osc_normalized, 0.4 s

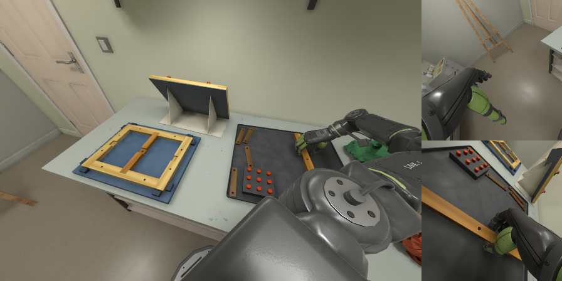R 139 -677 30, -1 0 -100, 74 67 -1, 37, tips 15 21 124, 21 73 126, 4 73 126, -13 73 121, -27 75 109. L 296 448 422, 0 0 -100, -82 -57 0, 96, tips 15 12 123, 21 -106 124, 4 -106 125, -13 -107 122, -28 -104 102. Base. Head -38 45. Camera 82 -52 548, 55 -44 -71, -62 -78 0

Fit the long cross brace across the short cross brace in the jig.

[0.005, -0.003, -0.055, 0.000, 0.000, 0.000, 0.48, 0.000, 0.031, 0.000, 0.003, -0.048, 0.000, 0.000, -0.044, 0.000, 0.000, -0.041, 0.000, 0.000, -0.023, 0.001, 0.000, 0.000, 0.000, 0.000, 0.000, 0.000, -1.00, 0.000, 0.000, 0.000, 0.000, 0.000, 0.000, 0.000, 0.000, 0.000, 0.000, 0.000, 0.000, 0.000, 0.000, 0.000, 0.000, 0.000, 0.000, 0.000, 0.000]
